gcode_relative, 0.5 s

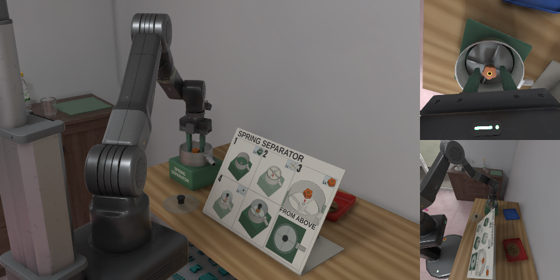R 631 230 124, 0 0 -100, 21 -98 0, 39. Base. Camera -568 -758 777, 74 57 -37, 61 -79 0

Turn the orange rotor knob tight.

G91 G1 X-0.2 Y0.4 Z0.1 A0.3 B-0.2 C1.6 S0.2
